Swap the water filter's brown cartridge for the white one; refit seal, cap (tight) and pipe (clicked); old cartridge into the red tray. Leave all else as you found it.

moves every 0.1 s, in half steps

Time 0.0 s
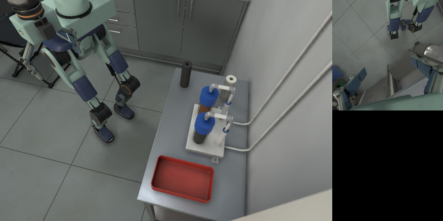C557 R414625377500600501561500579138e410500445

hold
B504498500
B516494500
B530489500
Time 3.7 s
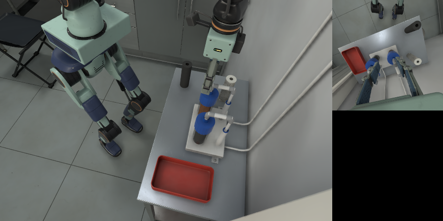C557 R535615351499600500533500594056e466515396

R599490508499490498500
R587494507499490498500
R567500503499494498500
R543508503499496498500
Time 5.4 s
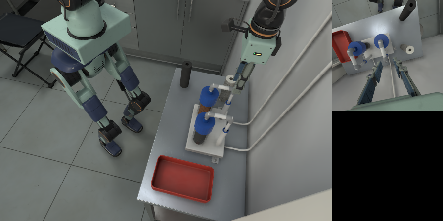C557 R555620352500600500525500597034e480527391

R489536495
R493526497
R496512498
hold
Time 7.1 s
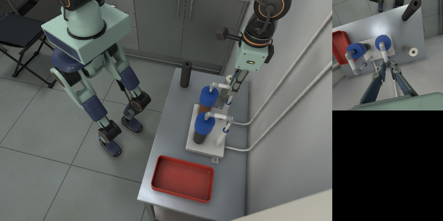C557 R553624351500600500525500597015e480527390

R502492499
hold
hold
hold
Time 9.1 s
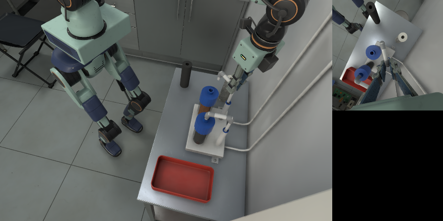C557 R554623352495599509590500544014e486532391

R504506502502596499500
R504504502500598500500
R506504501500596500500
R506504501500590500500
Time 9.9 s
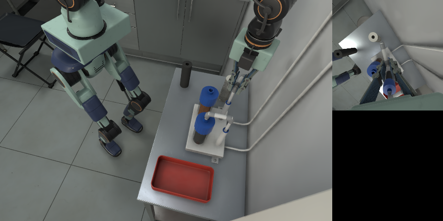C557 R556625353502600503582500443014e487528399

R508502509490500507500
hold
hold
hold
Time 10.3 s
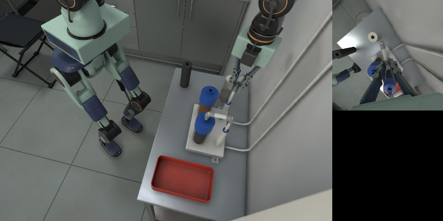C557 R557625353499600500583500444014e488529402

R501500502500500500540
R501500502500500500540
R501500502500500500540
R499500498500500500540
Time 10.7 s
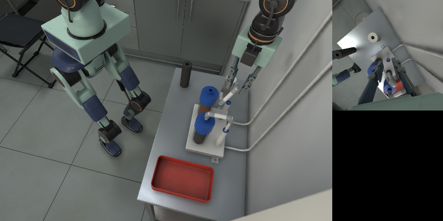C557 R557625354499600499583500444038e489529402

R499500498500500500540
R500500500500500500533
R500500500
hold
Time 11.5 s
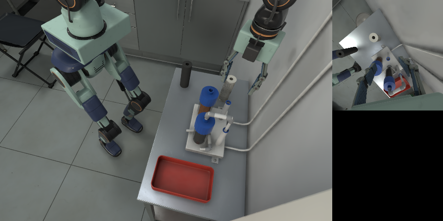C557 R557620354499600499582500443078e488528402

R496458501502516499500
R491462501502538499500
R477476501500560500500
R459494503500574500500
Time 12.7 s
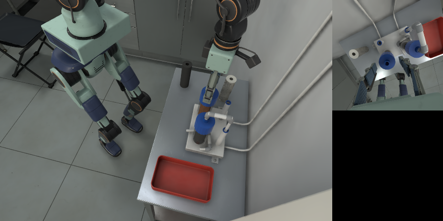C557 R538632355500600501460501408078e483521412

R501558502
R500546500
R500526500
hold
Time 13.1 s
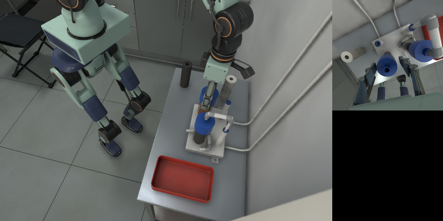C557 R538640355500600500460501408078e487525411

hold
hold
R500500500
R500500500500500500460
R500500500500500500460
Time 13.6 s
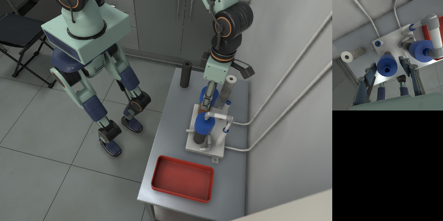C557 R538640355500600500460500408078e487525411

R500500500500500500460
R500500500500500500460
R499500498498500501460
R499500498498500501490
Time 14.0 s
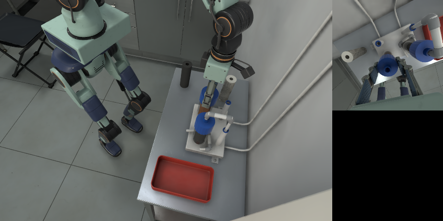C557 R538640355500600500460501408058e487525411

R499500498500500500490
R499500498500500500490
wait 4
R499500498498478501500
R499500498498452501500
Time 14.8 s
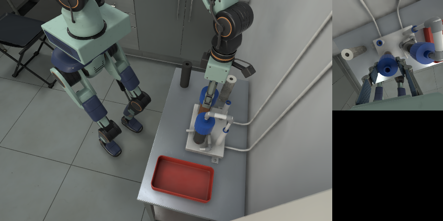C557 R538640355500600501470501405058e487524410

R497500499498426501500
R497500499498404501500
R497500499498394501500
R497500499497392499500
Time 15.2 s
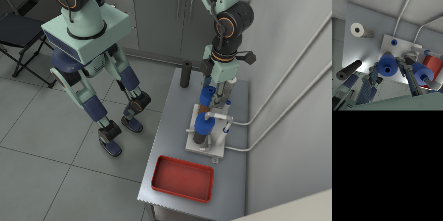C557 R538640356500600501539501408058e484523406

R497500499497392499500
R497500499497394499500
R496500498497396499500
R498500497499396498500
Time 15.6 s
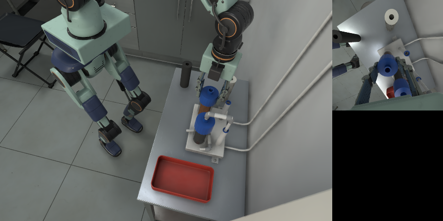C557 R538640356499600500593501464058e480522401

R498500497499394498500
R498500497499396498500
R498500497499394498500
R498500497499396498500
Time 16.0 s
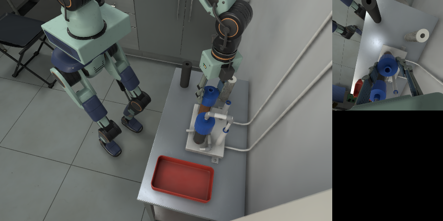C557 R538640356499600500591501541058e477522396

R499500496499396498500
R499500496500394500500
R499500496500392500500
R499500496500394500500
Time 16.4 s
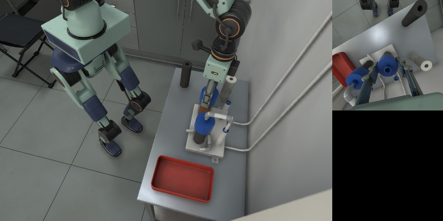C557 R538640356499600500534500594058e473522390

R501500497500394500500
R501500497500394500500
R501500497500396500500e481506467
R501500497500394500500
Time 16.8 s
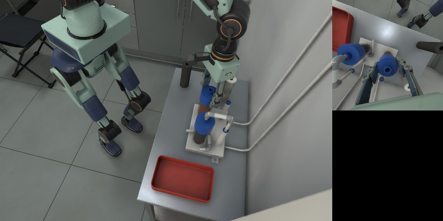C557 R538640355500600500457500590058e470523384

R502500499500394500500
R502500499500394500500
R502500499500394500500
R500500500499394498500
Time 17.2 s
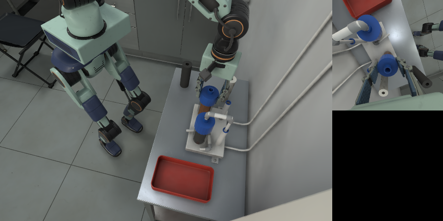C557 R538639355500600500405500532058e466525378

R500500500499398498500
R500500500500396500500
R500500500500394500500
R498500501500394500500
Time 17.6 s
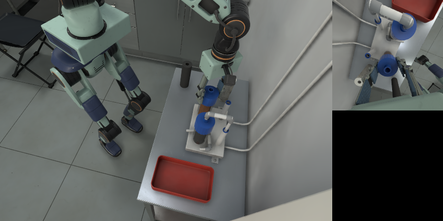C557 R538639355500600500411500455058e463528372

R498500501500398500500
R498500501500398500500
R498500501500416500500
R498500501500442500500
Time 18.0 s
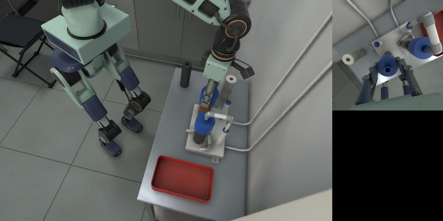C557 R538639355500600500458500409058e460531367

R498500501500468500500
hold
R497500499500498500500
hold
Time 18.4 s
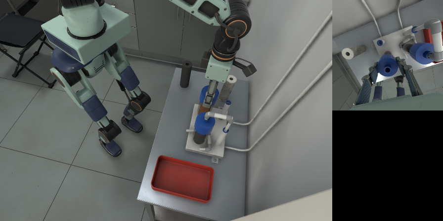C557 R538639355500600500468500405058e460532366

hold
R498500501500502500510
hold
R498500501
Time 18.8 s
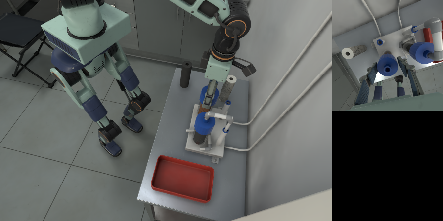C557 R538639355500600500467500406068e459532366

hold
R500500500500504500500
R500500500500522500500
R502500499500546500500
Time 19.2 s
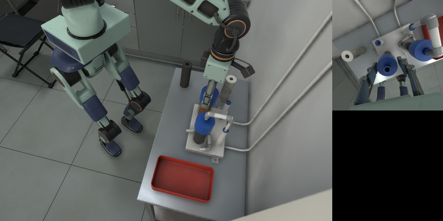C557 R538639355500600500456500410068e460531366

R503500501500574500500
R503502501500594500500e510486522
R500500500500602500500
R500500500500604500500
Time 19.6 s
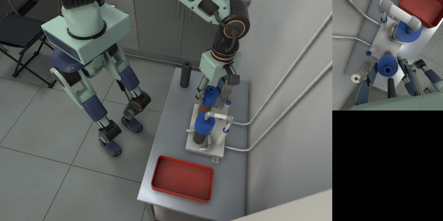C557 R538640355500600500408500461068e462528371

R500498500500604500500
R500500500500602500500
R502500499500602500500
R500500500500604500500
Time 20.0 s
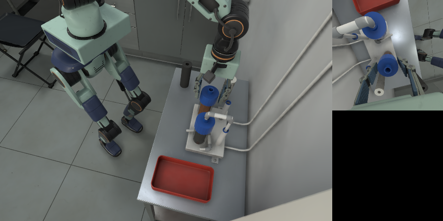C557 R538640355500600500407500538068e466525377

R500500500500604500500
R499500498500602500500
R499500498500602500500
R500498500500602500500
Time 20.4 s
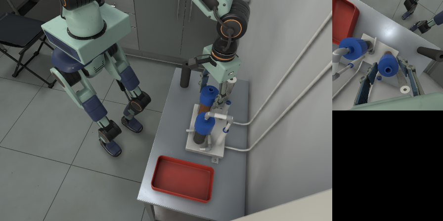C557 R538640355500600500461500592068e469523384

R500498500500606500500
R500500500500606500500
R500500500500602500500
R500500500502604499500
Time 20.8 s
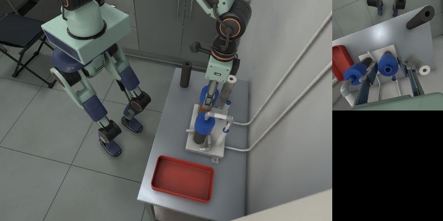C557 R538639355500600500539500592068e473522389

R500500500502604499500
R498500501500606500500
R498500501500604500500
R500500500500604500500
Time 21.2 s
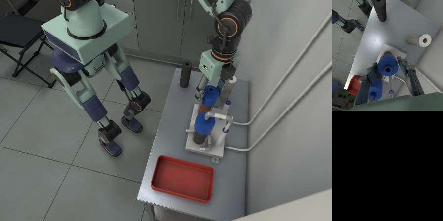C557 R538639355500600500593500536068e476521395

R500500500500604500500
R500502500500604500500
R498500501500604500500
R500500500500602500500e511502517
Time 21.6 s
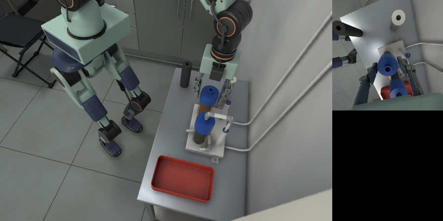C557 R538639355500600500591500459068e479521400

R501500502500604500500
R500500500502604499500
R501500502502604499500
R500500500500604500500
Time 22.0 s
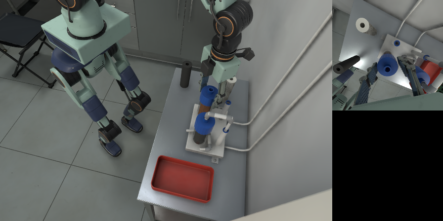C557 R538639355500600500535500406068e482522405

R500500500500604500500
R500500500500600500500
R500500500500582500500
R501500502500558500500
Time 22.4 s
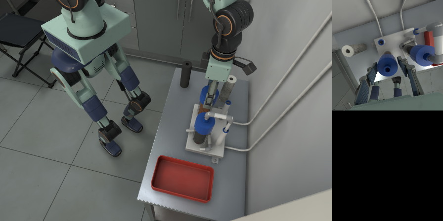C557 R538639355500600500468500405068e486524410

R500500500500532500500
hold
R500502500
hold
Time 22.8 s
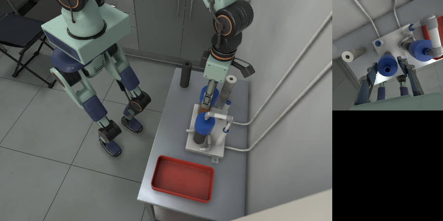C557 R538639355500600500460500408068e486524411

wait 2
R500500500500500500460
R500500500500500500460
R500500500500500500460
R500500500500500500460
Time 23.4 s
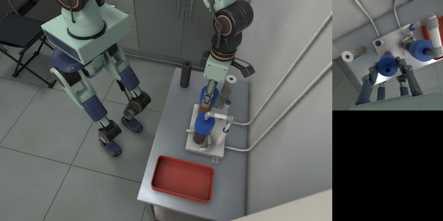C557 R538640355500600500460500408058e487524411

R500500500500500500490
R500500500500500500490
R500500500500488500490
R500500500500468500500
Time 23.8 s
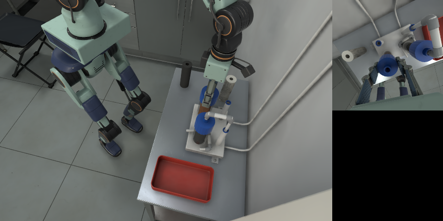C557 R538640355500600500463500407058e486524411

R500498500500440500500
R498498501500414500500
R497498499498400501500
R497498499498398501500
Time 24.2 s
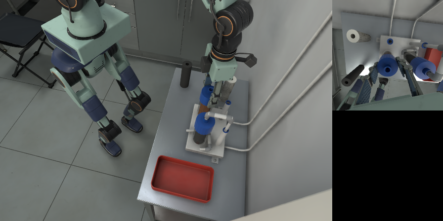C557 R538639355500600500522500402058e483523406

R497498499498398501500
R497498499498394501500
R497498499498394501500
R499498498500398500500
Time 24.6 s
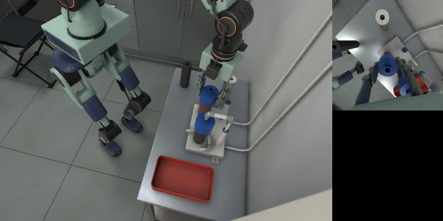C557 R538639356500600500585501447058e480522401

R499498498500396500500
R498498497499394498500
R498498497500396500500
R498498497500396500500
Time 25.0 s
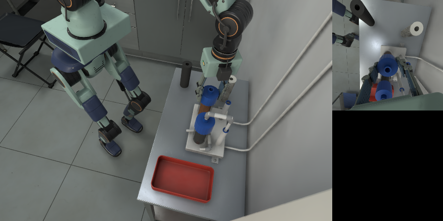C557 R538639356499600500597501523058e477521396

R499498498499396498500
R499498498500398500500
R501498497500394500500
R501498497500396500500
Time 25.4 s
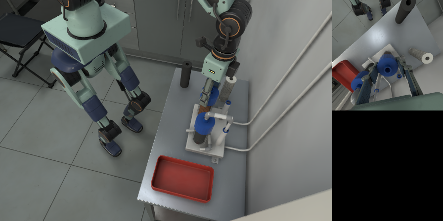C557 R538639355500600500552500586058e473521391

R501498497500396500500
R501498497500396500500
R501498497499394498500
R501498497499394498500
